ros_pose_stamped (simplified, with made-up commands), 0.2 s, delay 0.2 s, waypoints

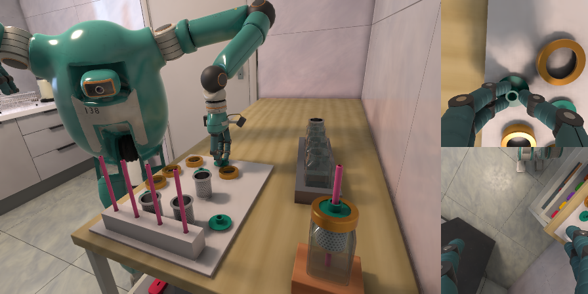R 395 -193 302, 0 0 -100, 0 100 0, 126, tips 0 -75 146, 12 74 147, -12 74 147. L 336 322 31, 0 0 -100, 81 -59 0, 9, tips 0 13 146, 12 -12 147, -12 -14 147. Base. Camera 981 178 337, -90 20 -38, 25 96 -8
right_pose: {position: {x: 0.3946, y: -0.1933, z: 0.3025}, orientation: {x: 0.000, y: 1.000, z: 0.000, w: 0.000}}
right_gripper: {position: 0.1261}
right_thumb: {thumb_x: 0.0000, thumb_y: -0.0749, thumb_z: 0.1456}
right_index: {index_x: 0.0115, index_y: 0.0736, index_z: 0.1467}
right_middle: {middle_x: -0.0115, middle_y: 0.0736, middle_z: 0.1467}
left_pose: {position: {x: 0.3356, y: 0.3215, z: 0.0314}, orientation: {x: -0.891, y: -0.454, z: -0.001, w: 0.001}}
left_gripper: {position: 0.0092}
left_thumb: {thumb_x: 0.0000, thumb_y: 0.0132, thumb_z: 0.1458}
left_index: {index_x: 0.0115, index_y: -0.0124, index_z: 0.1469}
left_middle: {middle_x: -0.0115, middle_y: -0.0139, middle_z: 0.1470}
base: {forward: 0.0000, left: 0.0000, turn_left: 0.000}

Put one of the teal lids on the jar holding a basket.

right_pose: {position: {x: 0.3943, y: -0.1926, z: 0.3020}, orientation: {x: 0.000, y: 1.000, z: 0.001, w: 0.000}}
left_pose: {position: {x: 0.3351, y: 0.3210, z: 0.0316}, orientation: {x: -0.891, y: -0.455, z: 0.000, w: -0.001}}
left_gripper: {position: 0.0000}
left_thumb: {thumb_x: 0.0000, thumb_y: 0.0069, thumb_z: 0.1440}
left_index: {index_x: 0.0115, index_y: -0.0080, index_z: 0.1455}
left_middle: {middle_x: -0.0115, middle_y: -0.0114, middle_z: 0.1460}
